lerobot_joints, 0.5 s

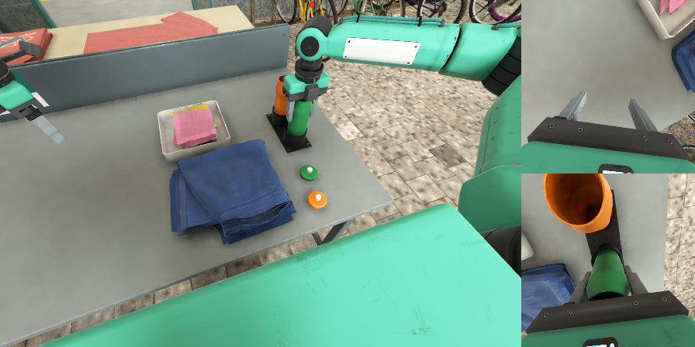R joints 99 54 -102 104 94 -84 48, 579 -299 113, 0 1 -100, 1 -100 -1, 59. L joints 97 51 -89 90 95 -96 -12, 638 330 185, -1 -1 -100, -78 -62 1, 81. Torso joints 560. Base. Camera 124 -22 540, 55 -18 -82, -32 -95 0
{"right_j1.pos": 99.3, "right_j2.pos": 54.4, "right_j3.pos": -101.7, "right_j4.pos": 103.8, "right_j5.pos": 94.4, "right_j6.pos": -84.3, "right_j7.pos": 47.9, "right_grip.pos": 53, "left_j1.pos": 96.9, "left_j2.pos": 50.9, "left_j3.pos": -88.9, "left_j4.pos": 89.6, "left_j5.pos": 94.8, "left_j6.pos": -96.3, "left_j7.pos": -12.4, "left_grip.pos": 73, "t1.pos": 559.9, "forward.pos": 0.0, "left.pos": 0.0, "turn_left.pos": 0.0}

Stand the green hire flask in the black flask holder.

{"right_j1.pos": 98.8, "right_j2.pos": 54.3, "right_j3.pos": -102.2, "right_j4.pos": 103.8, "right_j5.pos": 93.6, "right_j6.pos": -84.5, "right_j7.pos": 48.0, "right_grip.pos": 51, "left_j1.pos": 96.9, "left_j2.pos": 50.8, "left_j3.pos": -88.9, "left_j4.pos": 89.6, "left_j5.pos": 94.8, "left_j6.pos": -96.3, "left_j7.pos": -12.3, "left_grip.pos": 73, "t1.pos": 559.9, "forward.pos": -0.1, "left.pos": 0.0, "turn_left.pos": 0.0}
